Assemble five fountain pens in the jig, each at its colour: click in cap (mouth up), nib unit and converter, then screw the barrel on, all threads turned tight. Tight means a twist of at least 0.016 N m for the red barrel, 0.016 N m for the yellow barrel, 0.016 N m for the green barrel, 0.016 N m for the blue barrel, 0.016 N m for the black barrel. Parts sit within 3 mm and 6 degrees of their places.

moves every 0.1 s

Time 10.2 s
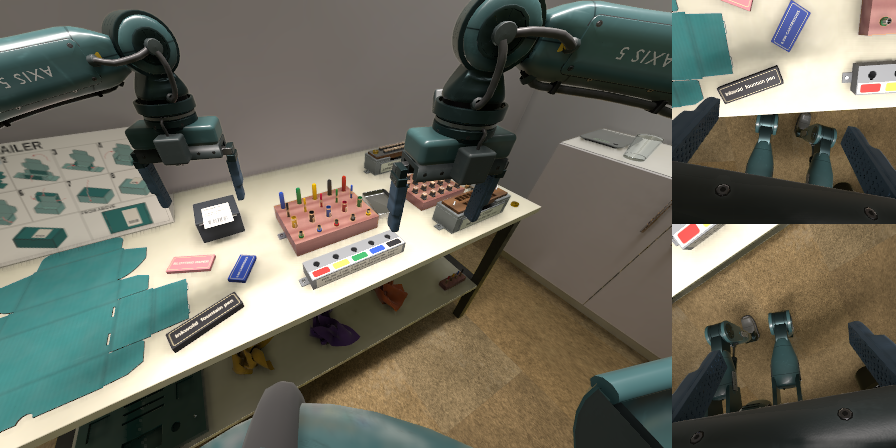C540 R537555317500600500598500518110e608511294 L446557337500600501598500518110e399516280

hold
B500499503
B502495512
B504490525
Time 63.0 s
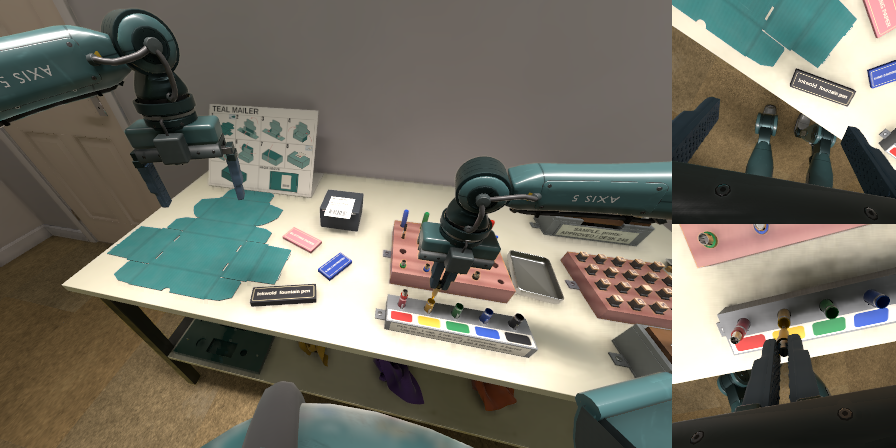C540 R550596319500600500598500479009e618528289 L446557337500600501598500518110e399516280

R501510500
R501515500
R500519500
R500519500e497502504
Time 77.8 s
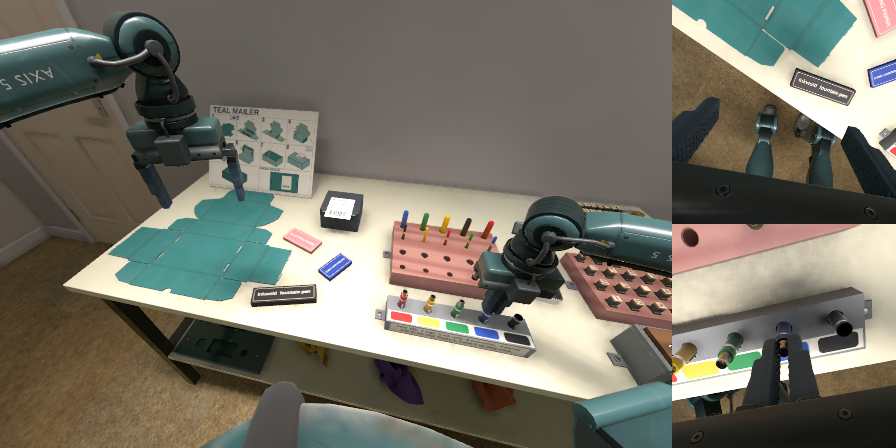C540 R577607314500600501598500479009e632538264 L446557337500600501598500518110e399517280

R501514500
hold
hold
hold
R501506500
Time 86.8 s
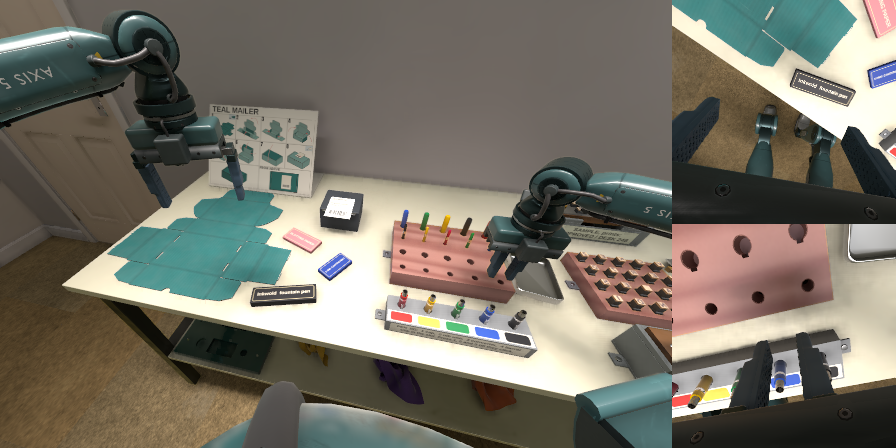C540 R584599331500600500598500478023e630536269 L446557337500600501598500518110e399517280

R485495551501499500500
R486495551
R485498549
R486500547
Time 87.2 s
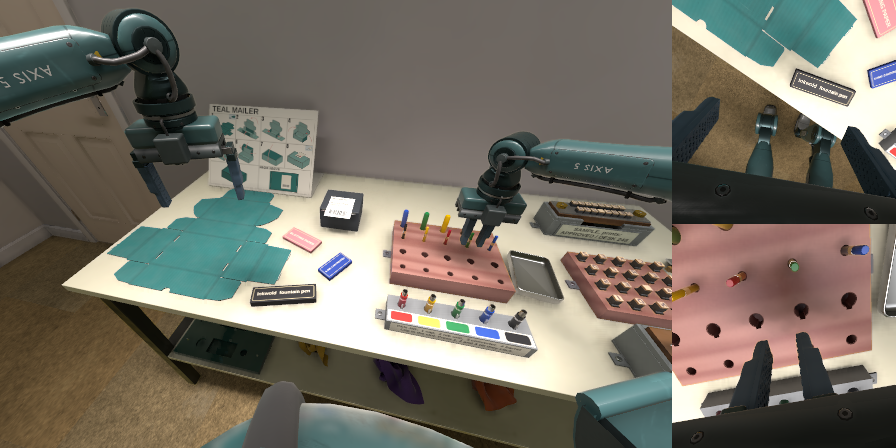C540 R578598353500600500598500479023e619528288 L446557337500600501598500518110e399516280

R487502543
R489505535
R493510525
R497518513
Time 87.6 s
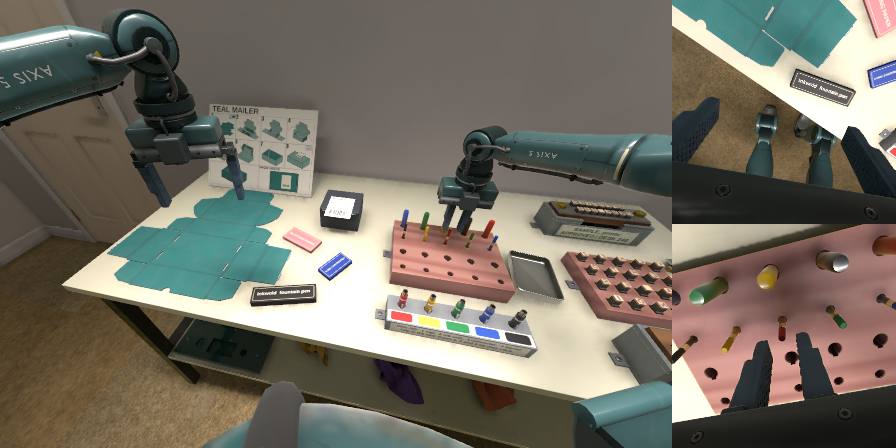C540 R574601366500600500598500479023e608529300 L446557337500600501598500518110e399516280

R500525504
R501525500e496506505
R501520500
R500512500
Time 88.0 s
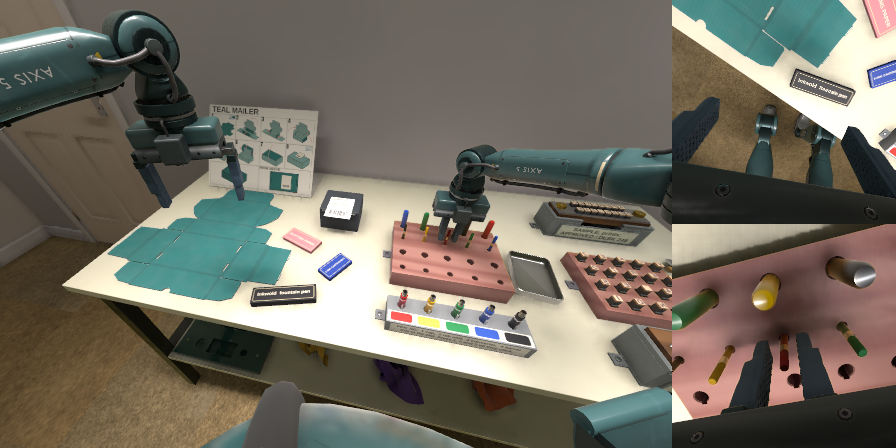C540 R574611367500600501598500479023e606532302 L446557337500600501598500518110e399517280

R500506499
R500502500
hold
hold
hold
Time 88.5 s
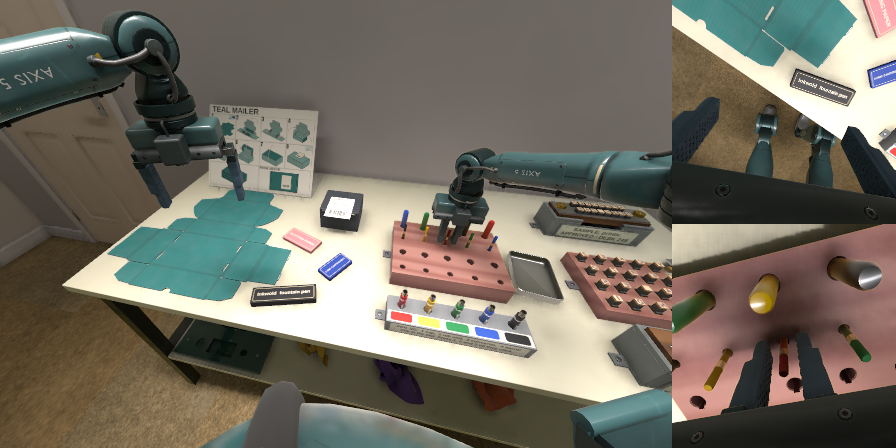C540 R574612367500600501598500479023e605533302 L446557337500600501598500518110e399517280

R500500500500500499477
hold
R499500500500500500500
hold
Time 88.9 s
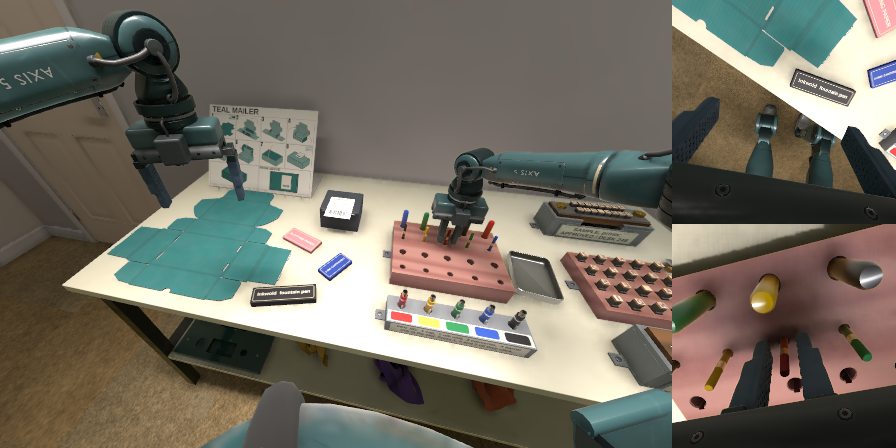C540 R574612367500600501598500479021e605533302 L446557337500600501598500518110e399517280

hold
hold
hold
hold
R500496500
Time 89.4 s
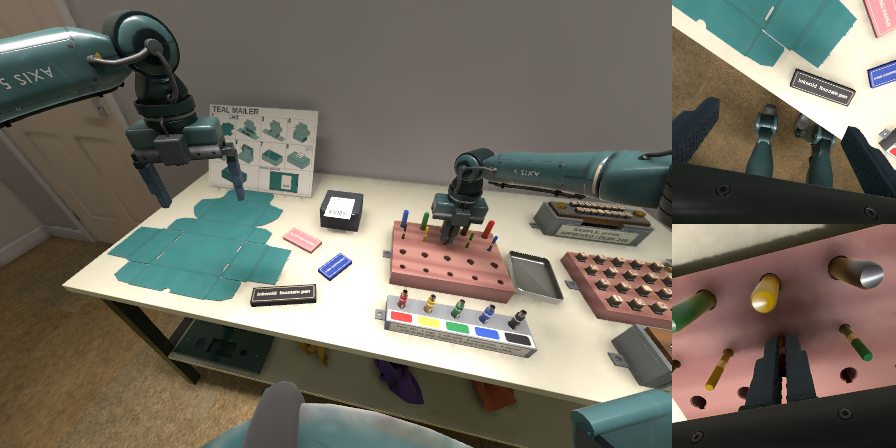C540 R574612367500600501598500479006e605533302 L446557337500600501598500518110e399517280

R500490500
R500483500
R500479499
R494479492
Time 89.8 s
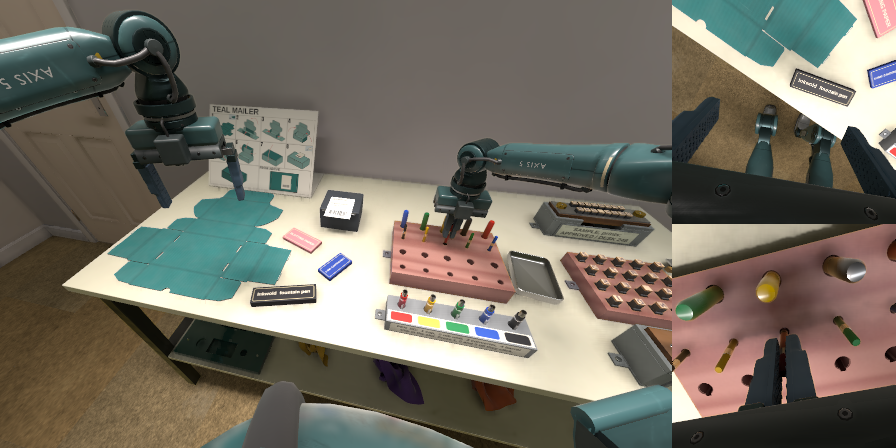C540 R574605367500600501598500479006e606530301 L446557337500600501598500518110e399517280

R483483479
R473486468
R468488462
R466490459
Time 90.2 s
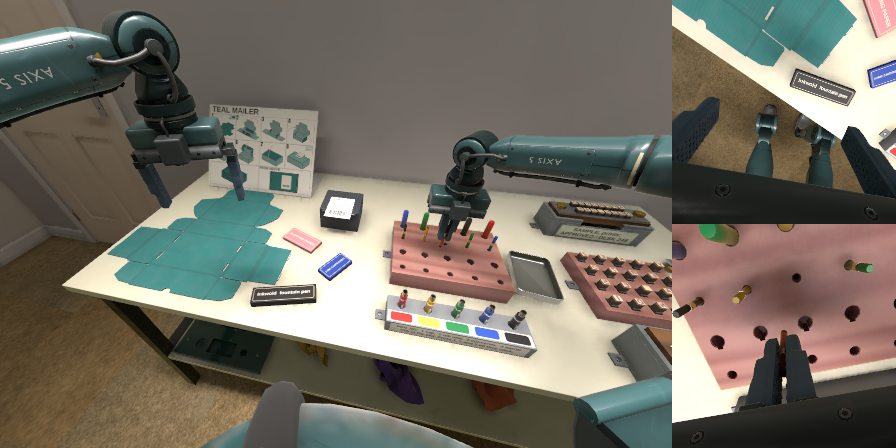C540 R564599355500600501598500479006e610527297 L446557337500600501598500518110e399517280

R465491459e503491495
R464491459
R464492458
R466494460
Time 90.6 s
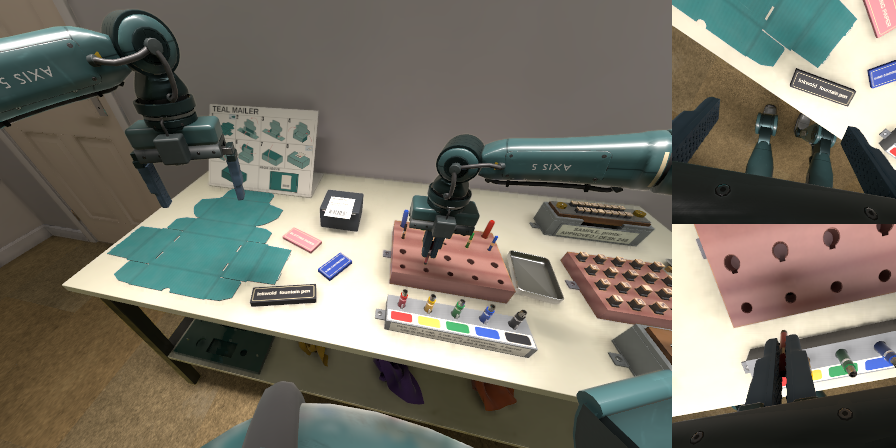C540 R549595336501600501598500479006e610523296 L446557337500600501598500518110e399517280

R469497464
R475501470
R481504478
R489505488e493497505
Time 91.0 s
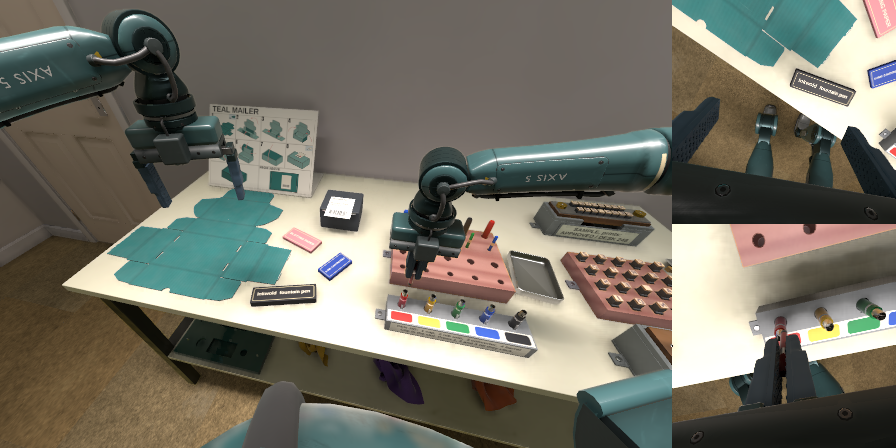C540 R538595323501600501598500479006e607522299 L446557337500600501598500518110e399516280

R495504495
R499502499
hold
hold
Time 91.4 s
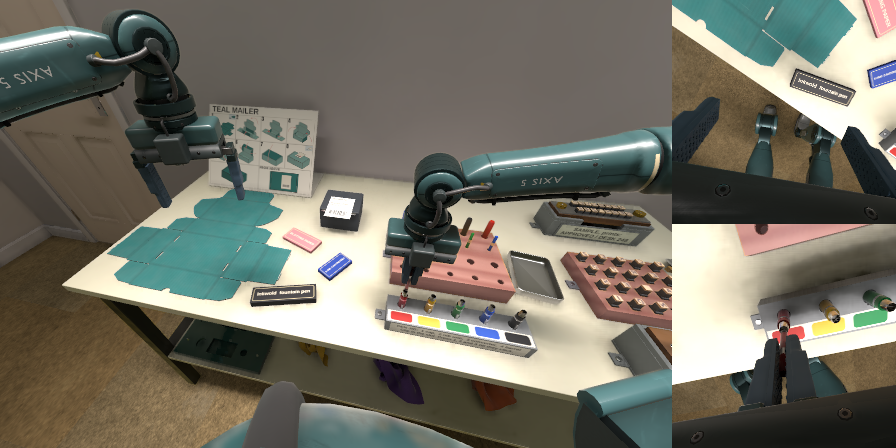C540 R537596322500600500598500479006e606522300 L446557337500600501598500518110e399517280

hold
R500502500
R500504500
R500504500
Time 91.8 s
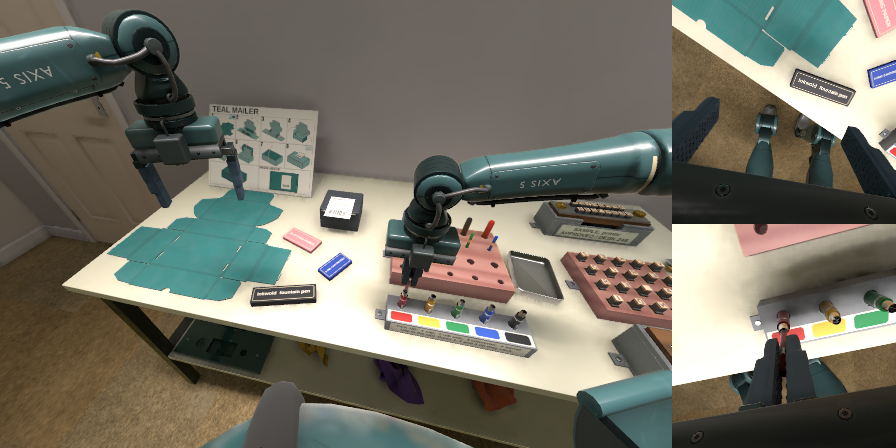C540 R537597322500600500598500479006e606522300 L446557337500600501598500518110e399517280

R500504501
R500504500
R500504500
hold
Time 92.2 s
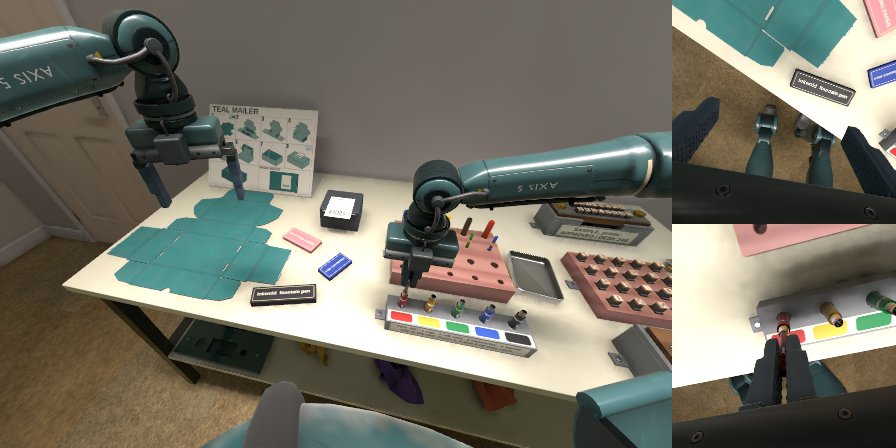C540 R537598322500600500598500479006e606523300 L446557337500600501598500518110e399517280

hold
hold
R500504500
R500509500
R500510500
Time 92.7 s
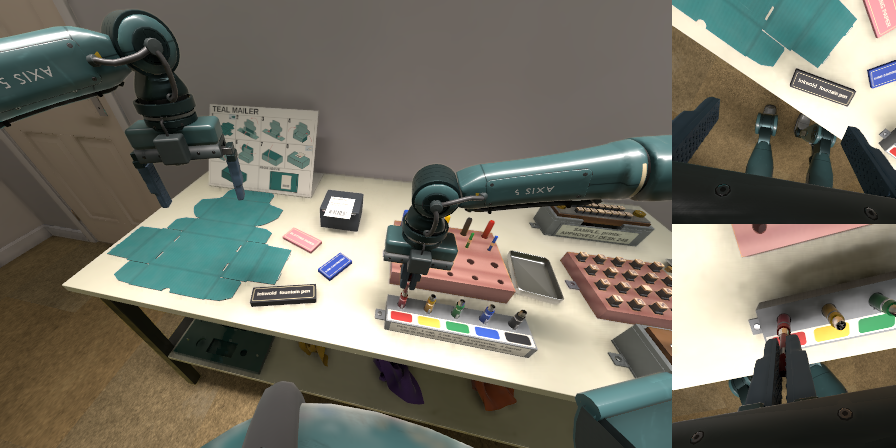C540 R537600322500600500598500479006e606524300 L446557337500600501598500518110e399517280

R500510500
R501511500
R501513500
hold
hold
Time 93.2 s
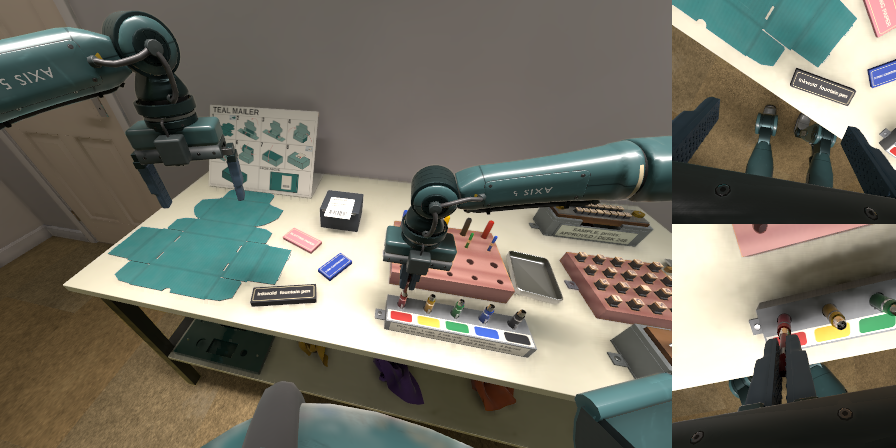C540 R537600323500600501598500479006e606524301 L446557337500600501598500518110e399517280

R501506500
R501500500
R500499500
R500499500
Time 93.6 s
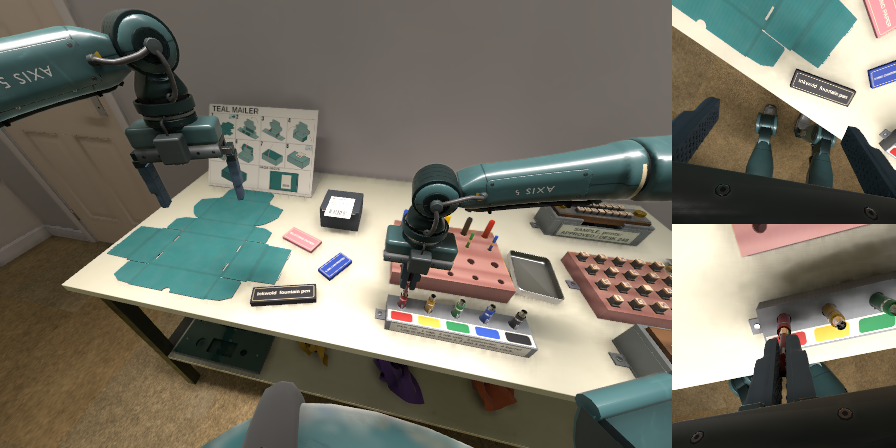C540 R537600322500600500598500479006e606524300 L446557337500600501598500518110e399517280

hold
hold
R500499500500500500517
hold
hold
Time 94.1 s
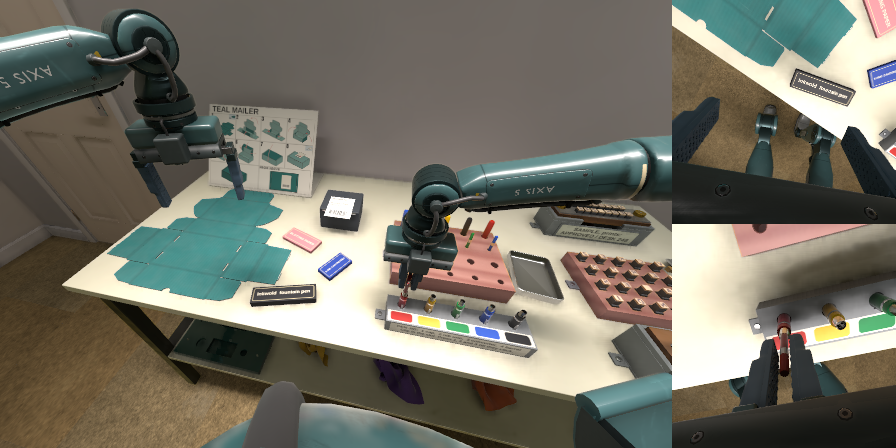C540 R537600322500600500598500479016e606524300 L446557337500600501598500518110e399516280

hold
R500498500
R500491500
R500483500
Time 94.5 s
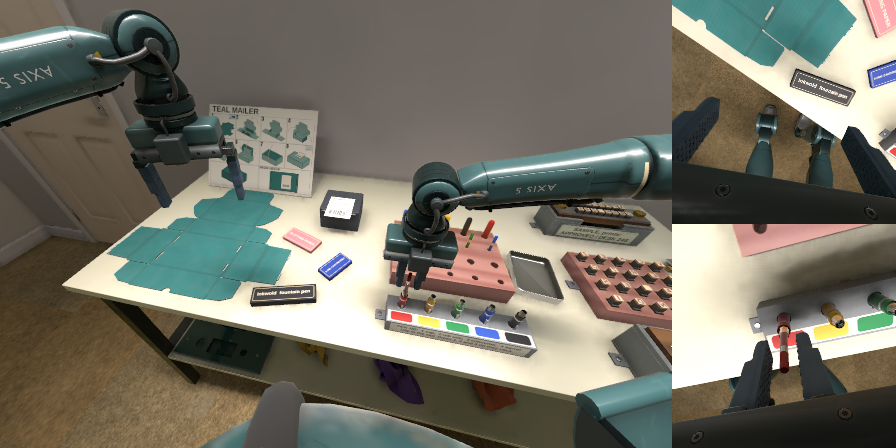C540 R537598322500600500598500479023e606523300 L446557337500600501598500518110e399517280

R500475500
R501473502e504488494
R508483515e503492495
R515495530
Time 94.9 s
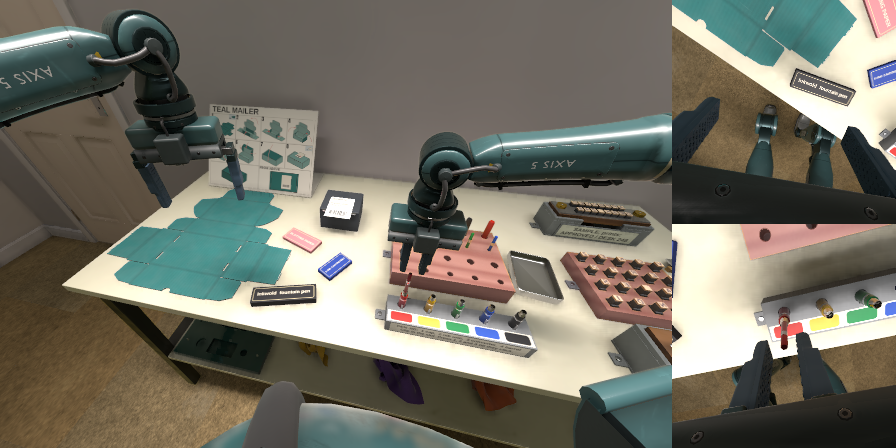C540 R538589325500600501598500479023e607519298 L446557337500600501598500518110e399517280

R520504539
R522507543
R523508544500500500500
R522509544
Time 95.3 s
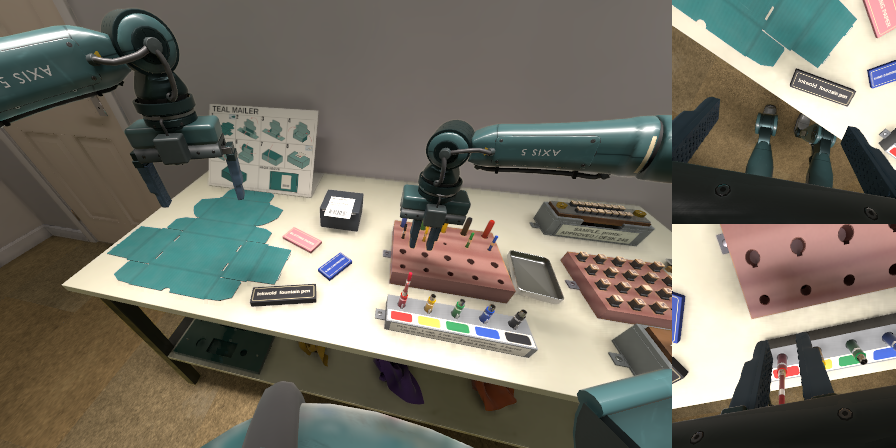C540 R547591342500600500598500479023e607522299 L446557337500600501598500518110e399516280

R522510543
R522511542e489504510
R520512540
R518513536
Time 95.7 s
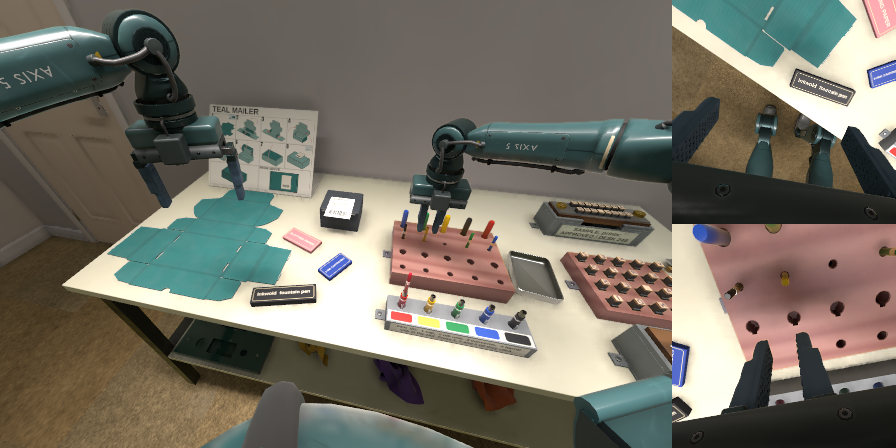C540 R556596361500600500598500479023e603525303 L446557337500600501598500518110e399517280

R513513528
R509514519
R505520510
R502526504
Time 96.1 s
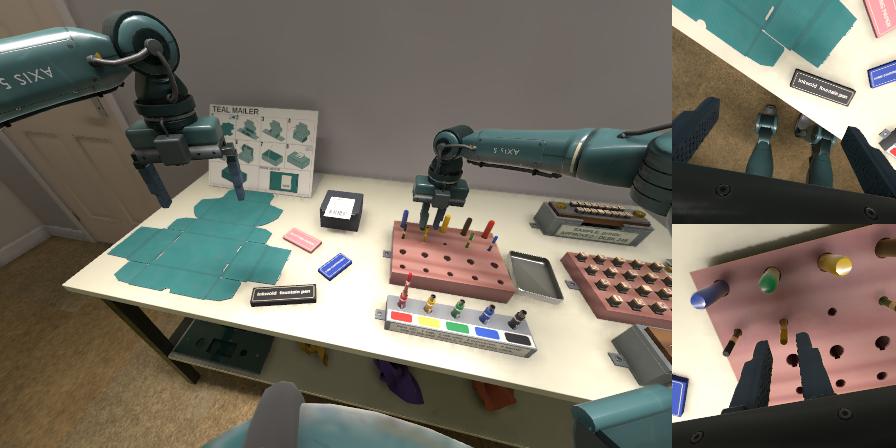C540 R561602369500600500598500479023e598529307 L446557337500600501598500518110e399517280

R500526501
R500521500
R500512499
R500505500
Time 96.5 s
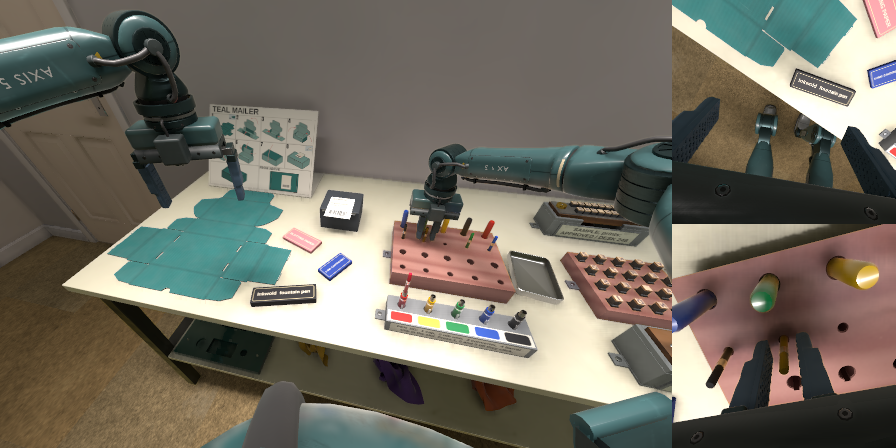C540 R561611369500600500598500479023e597533308 L446557337500600501598500518110e399517280

R500501500
hold
hold
R500500500500500500477
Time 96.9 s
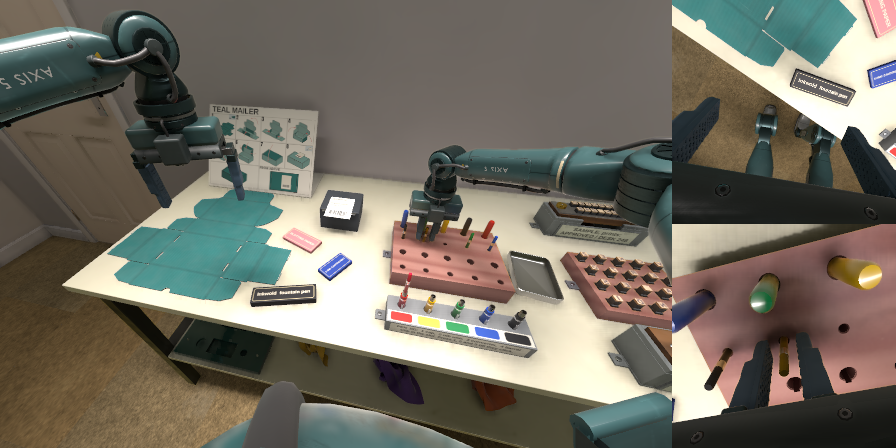C540 R561612370500600500598500479023e597534308 L446557337500600501598500518110e399517280

hold
hold
hold
hold
hold
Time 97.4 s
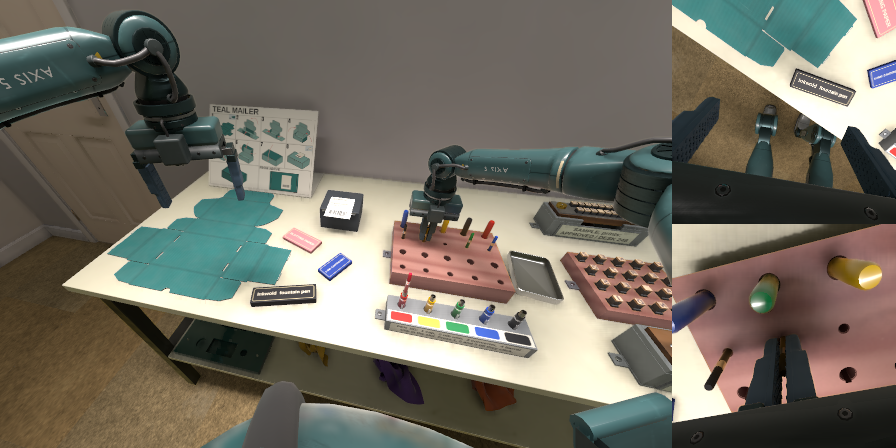C540 R561612370500600500598500479006e598534308 L446557337500600501598500518110e399517280

R500496500
R500490500
R500483500
R500479500
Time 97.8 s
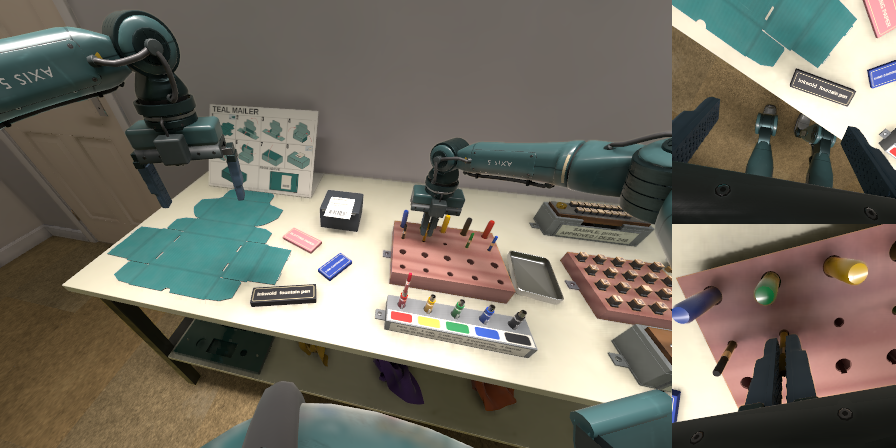C540 R561606370500600501598500479006e598532307 L446557337500600501598500518110e399517280

R498479491
R495483477e514487489
R492486464e520488484
R491488456e522489481
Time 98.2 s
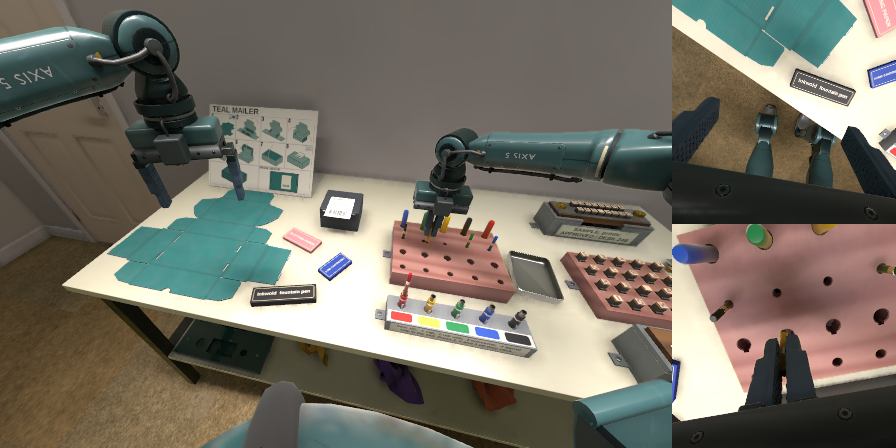C540 R558599358500600501598500479006e604527303 L446557337500600501598500518110e399517280

R490489453
R490491452
R490492452
R490493452
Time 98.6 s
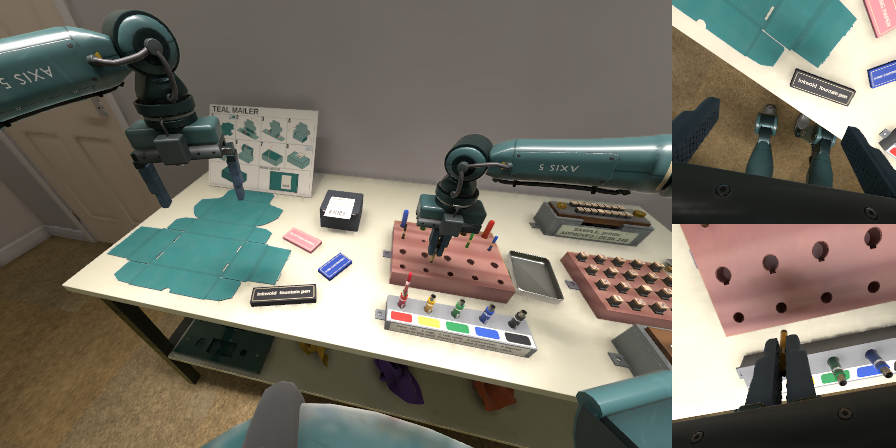C540 R554595338500600501598500479006e612525294 L446557337500600501598500518110e399517280

R490494454
R491496460
R493500467
R495504476e504499495
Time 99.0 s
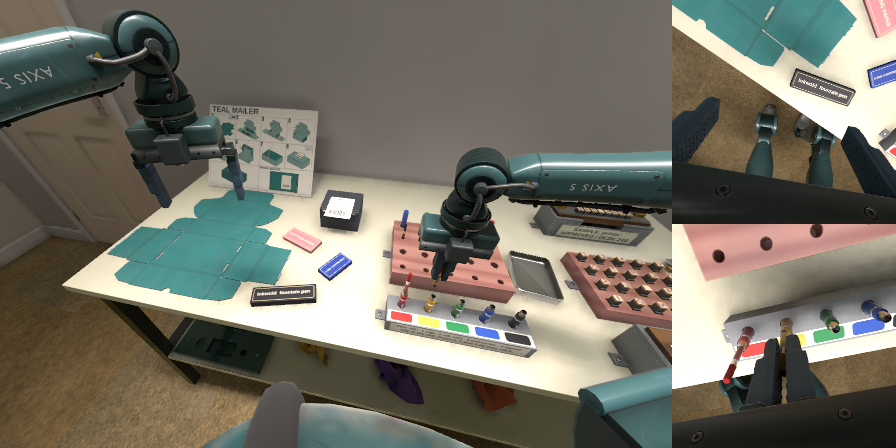C540 R551594322500600501598500479006e617525289 L446557337500600501598500518110e399517280

R497506486
R499505495
R500503499
hold
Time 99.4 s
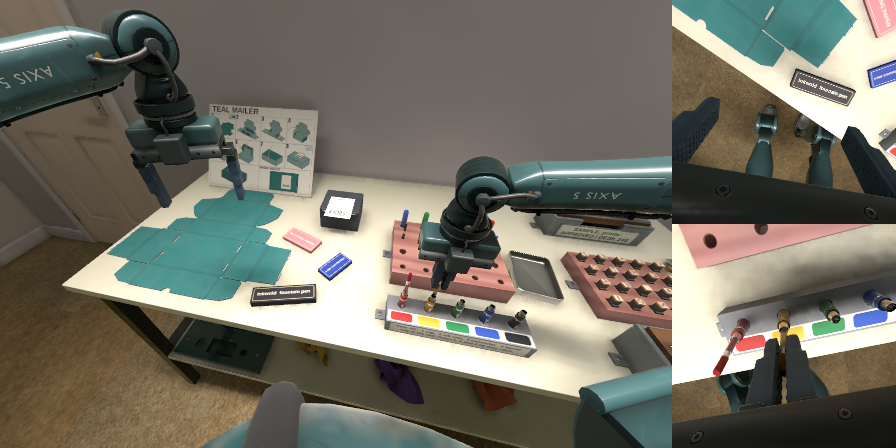C540 R550596319500600500598500479006e617525289 L446557337500600501598500518110e399517280

hold
R500501500
R500503500
R500504500
R500504500
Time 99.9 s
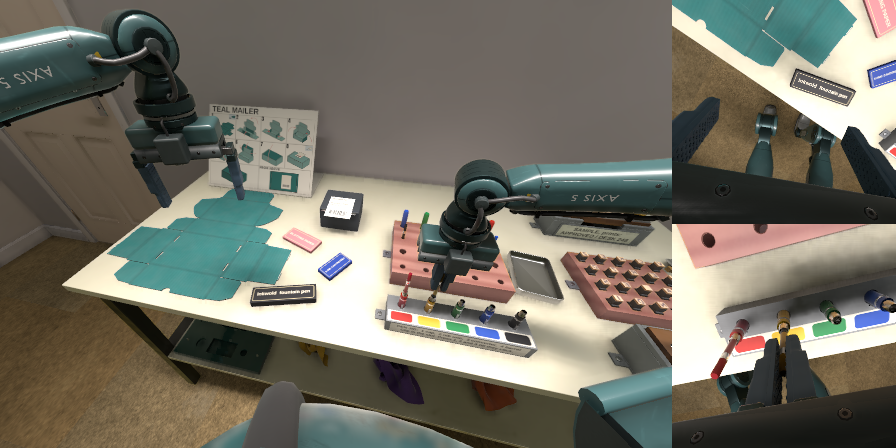C540 R550597319500600500598500479006e617526289 L446557337500600501598500518110e399517280

R500504501
R500504501
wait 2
R500500500
hold
R500501500
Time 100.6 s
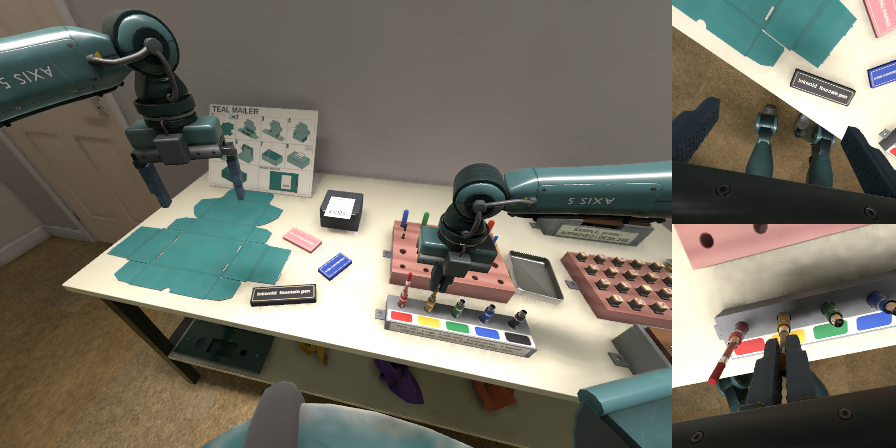C540 R550598319500600500598500479006e617526289 L446557337500600501598500518110e399517280

R500504500
R500508500
R500510500
R500509500
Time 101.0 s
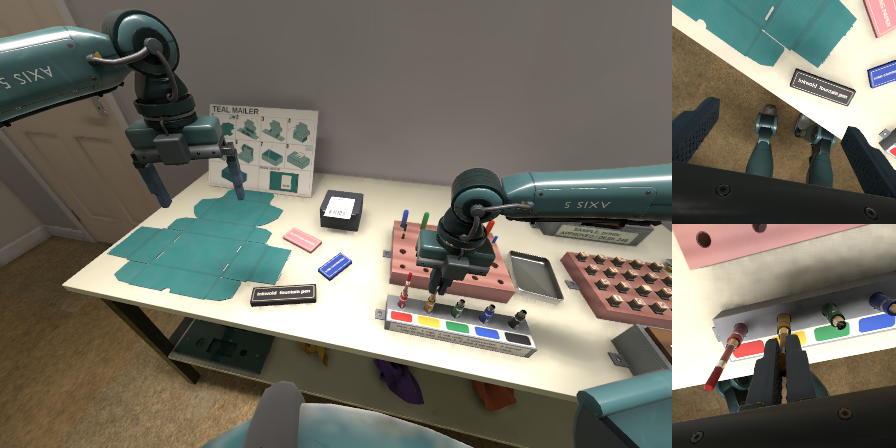C540 R550600319500600500598500479006e617527290 L446557337500600501598500518110e399517280

R501511500
R501512500
hold
R501513500
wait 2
R501506500
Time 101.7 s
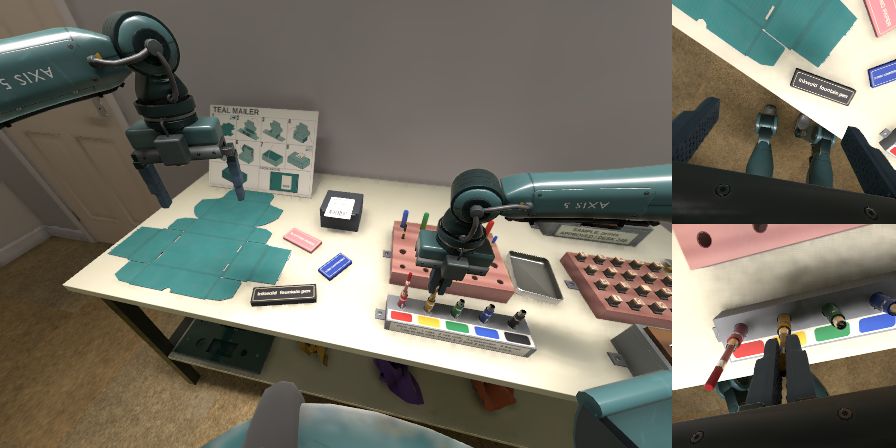C540 R550600320500600501598500479006e617527290 L446557337500600501598500518110e399517280

R501500500
R500498500
R500498500
hold
